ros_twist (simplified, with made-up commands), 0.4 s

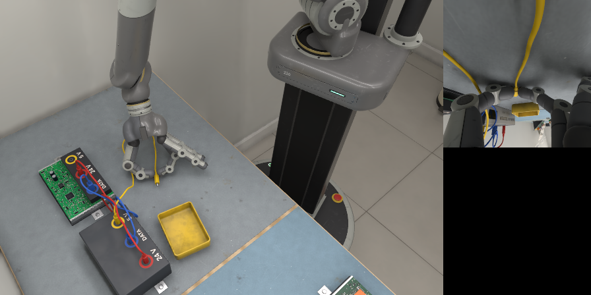R 438 -243 858, 33 44 -84, -71 70 8, 5, tips 0 -17 158, 30 124 158, 0 11 160, -30 125 157. Camera 848 218 1701, -54 -34 -77, -54 84 1

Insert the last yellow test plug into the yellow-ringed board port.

twist: {linear: {x: -0.002, y: 0.000, z: 0.006}, angular: {x: 0.00, y: 0.00, z: 0.00}}
gripper: {position: 0.000}
thumb: {thumb_x: 0.000, thumb_y: 0.003, thumb_z: -0.002}
index: {index_x: 0.000, index_y: -0.006, index_z: 0.009}
middle: {middle_x: 0.000, middle_y: -0.005, middle_z: -0.002}
ring: {ring_x: 0.000, ring_y: -0.012, ring_z: 0.012}
